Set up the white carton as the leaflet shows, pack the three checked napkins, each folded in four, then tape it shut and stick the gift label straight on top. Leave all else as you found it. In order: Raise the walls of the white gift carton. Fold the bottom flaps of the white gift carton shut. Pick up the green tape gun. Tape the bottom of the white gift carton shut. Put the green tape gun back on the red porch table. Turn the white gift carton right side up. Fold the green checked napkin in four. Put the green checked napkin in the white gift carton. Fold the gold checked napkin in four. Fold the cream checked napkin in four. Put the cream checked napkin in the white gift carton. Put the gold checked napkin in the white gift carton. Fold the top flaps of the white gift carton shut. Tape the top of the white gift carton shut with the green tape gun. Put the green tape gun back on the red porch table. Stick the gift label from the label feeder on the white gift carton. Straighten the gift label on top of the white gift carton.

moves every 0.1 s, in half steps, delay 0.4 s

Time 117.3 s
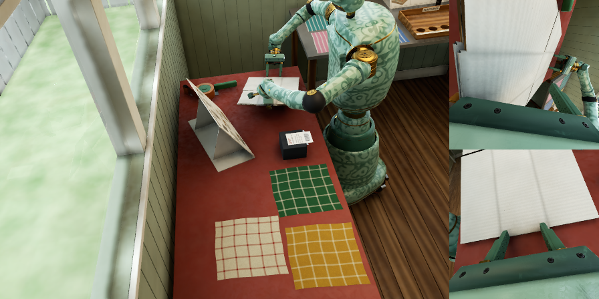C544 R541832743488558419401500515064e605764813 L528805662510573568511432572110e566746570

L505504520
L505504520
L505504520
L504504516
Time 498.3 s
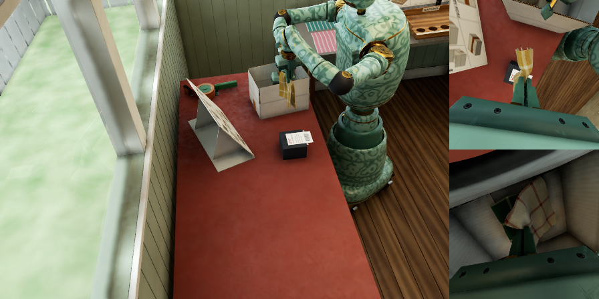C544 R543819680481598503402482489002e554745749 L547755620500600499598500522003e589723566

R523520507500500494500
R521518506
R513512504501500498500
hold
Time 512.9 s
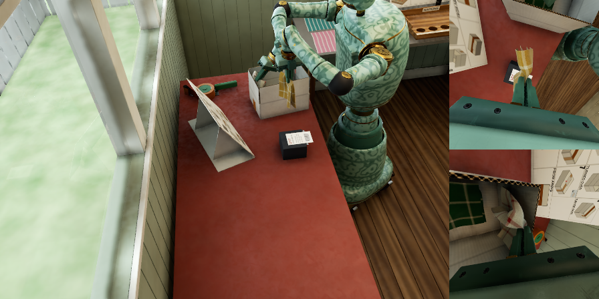C544 R514788674439579493433444452002e553733749 L547755620500600499598500522003e589724566

hold
hold
hold
hold
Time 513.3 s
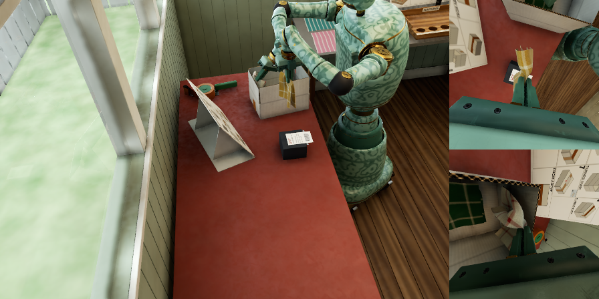C544 R514788674438579493433443452002e553733749 L547755620500600499598500522003e589724566

hold
hold
hold
hold
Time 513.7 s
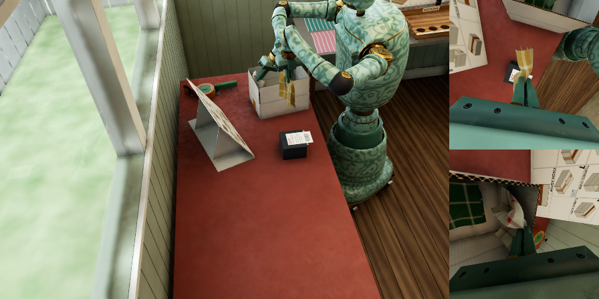C544 R514788674438579493433443452002e553733749 L547755620500600499598500522003e589724566

hold
Re499520504
Re498554508
Re499578504
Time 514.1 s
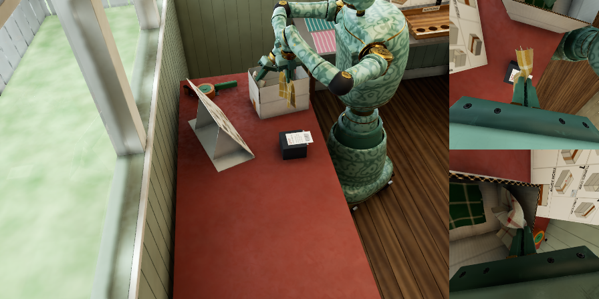C544 R514788674438579493433443452002e553733749 L547755620500600499598500522003e589724566

R500502500e502586499
Re508586492
R502500499e514586487
Re518586480
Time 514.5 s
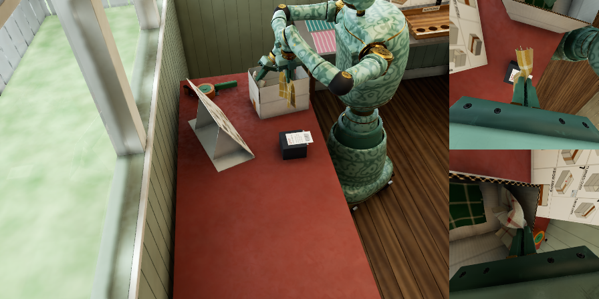C544 R514788674439579493433444452002e553739750 L547755620500600499598500522003e589724566

R502500499500498500500e524586474
R502500499e525576470
R518498503504500493500e515540475
R533494507505500483500e500502485
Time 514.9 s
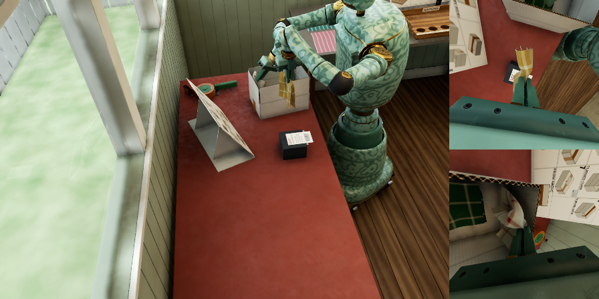C544 R514788674439579493433444452002e555757749 L547755620500600499598500522003e589724566

R539492509507500477500e490476497
R539492509507500475500e484454506
R539492509505502474500e480440513
R541494510505502474500
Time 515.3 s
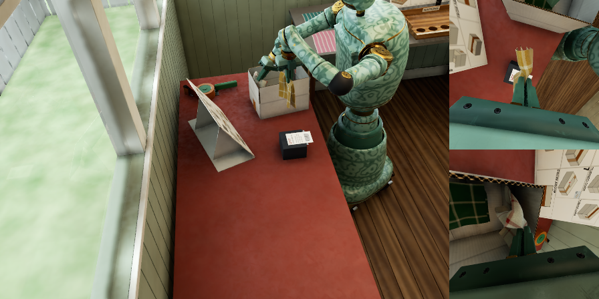C544 R517787675443582494430447451002e559772743 L547755620500600499598500522003e589724566

R545496511506500471500
R549498512507498469500
R551500512507498467500
R551498512508500465500
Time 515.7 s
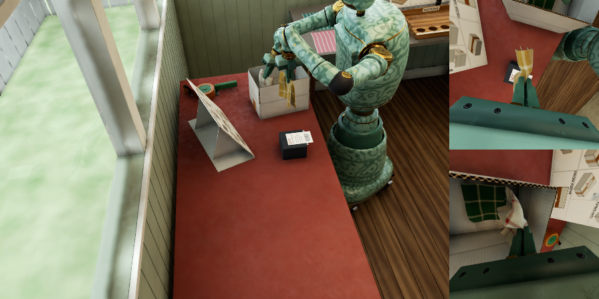C544 R525786677458591498422463450002e556764745 L547755620500600499598500522003e589724566

R549498510507500467500
R551498510507498467500e496460505
R551498512507498467500
R551496512507500467500
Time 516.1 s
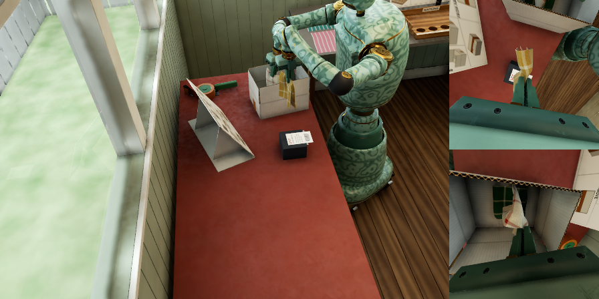C544 R535786679480598502417484447002e554754747 L547755620500600499598500522003e589724566

R549496512507500467500
R549496512507498467500
R547500511507496469500
R547506511506496471500e500512500
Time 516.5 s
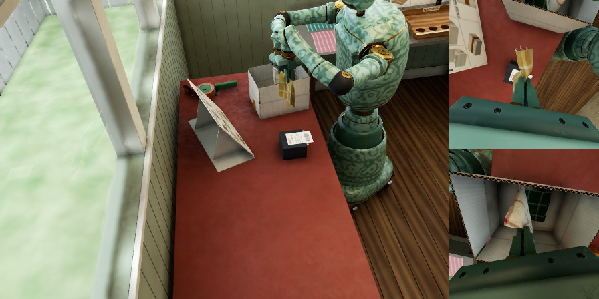C544 R546786681504600508416508446002e553747747 L547755620500600499598500522003e589724566

R547506511504496472500e500518500
R544506513504494472500e501508502
R544506513504494472500e499476502
R543508510503496476500e500448508
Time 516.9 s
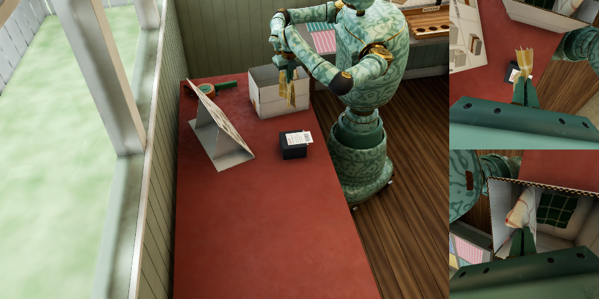C544 R557786684528595513422530445002e553743748 L547755620500600499598500522003e589724566

R526506505e500458506
R508502502499500496500e501482504
hold
hold
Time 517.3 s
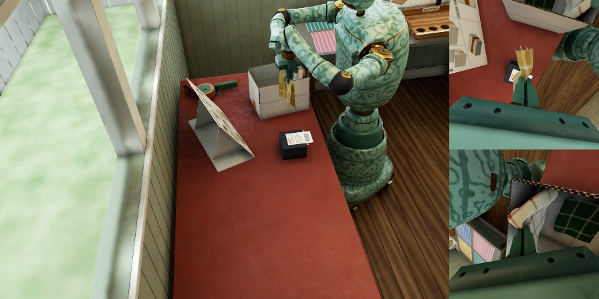C544 R567788687546587518433547443002e553744748 L547755620500600499598500522003e589724566

hold
hold
hold
hold
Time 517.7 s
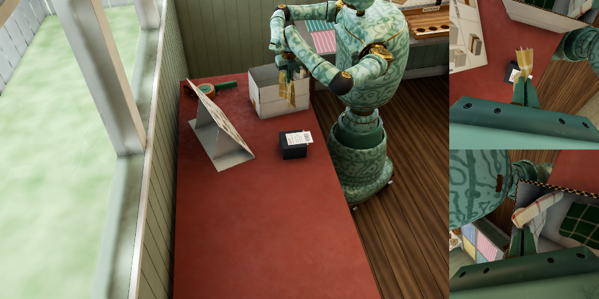C544 R569789687550585518435550443002e553738749 L547755620500600499598500522003e589724566

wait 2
R500500500
R498506499502502507500
R496516501503506513500
R496522501501506517500
R496524501501508519500
R492522498499510518500
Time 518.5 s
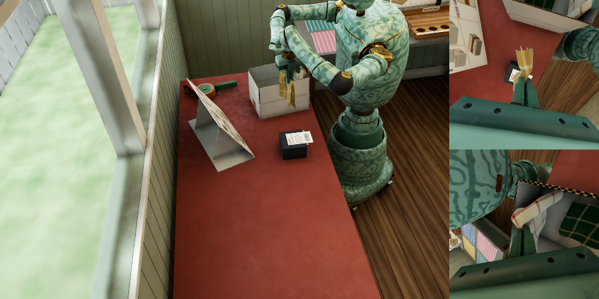C544 R569789687549585518435550443002e553738749 L547755620500600499598500522003e589724566

R488522497499512516500
R489524495501512517500
R488524492501512517500
R484518491503514513500
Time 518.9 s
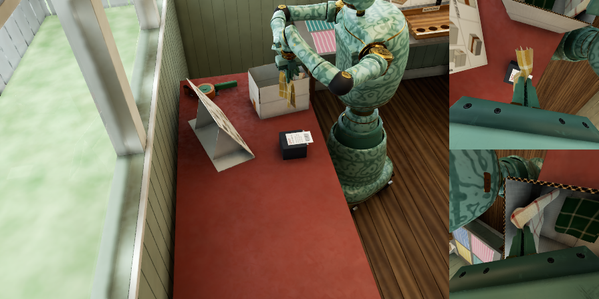C544 R567793687540590517426542447002e553739750 L547755620500600499598500522003e589724566

R482514491501514511500
R480512490502514509500
R478512490502514509500
R478512490502514509500
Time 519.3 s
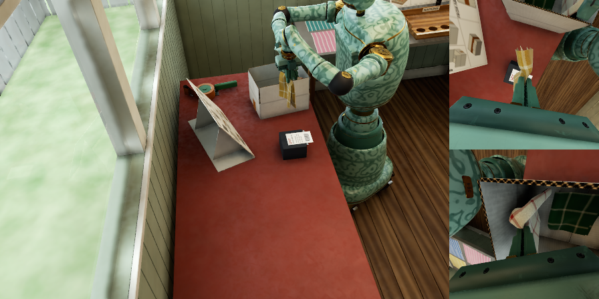C544 R565799686529595514417532454002e553741750 L547755620500600499598500522003e589724566

R480512490502514507500
R479510492502514507500
R477506493502514507500
R478504496500514506500
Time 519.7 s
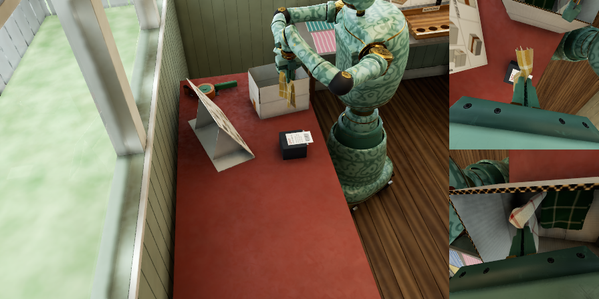C544 R560802683524596513411527464002e553742748 L547755620500600499598500522003e589724566

R478504496501514504500
R478504496501514504500
R479504494500512506500
R479504494502512507500
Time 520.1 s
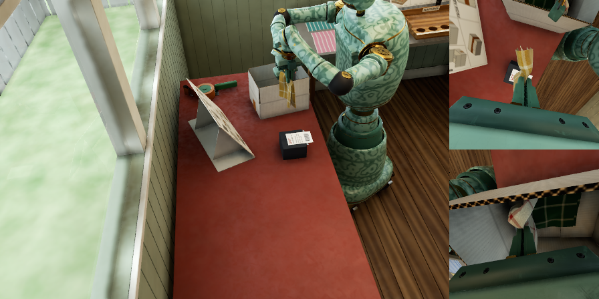C544 R555804682520597512406523475002e553742746 L547755620500600499598500522003e589724566

R478504496503514505500
R478512496501510504500
R480520498498508506500
R480522498498508506500
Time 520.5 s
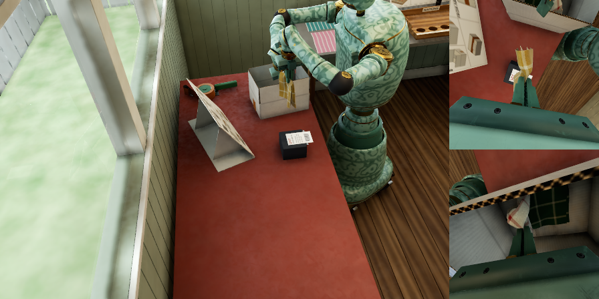C544 R550806680518598511403520485002e553742745 L547755620500600499598500522003e589724566

R482522499500506506500
R482522499500506506500
R480522498500506506500e501522496
R480522498498506506500
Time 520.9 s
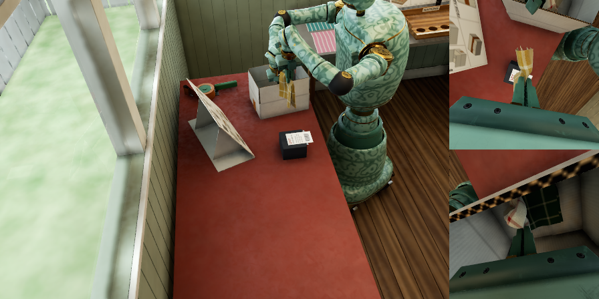C544 R545809680515598511402516493002e553744744 L547755620500600499598500522003e589724566

R482522499498506506500
R482522499500506506500
R482522497500504506500
R482520499500502506500
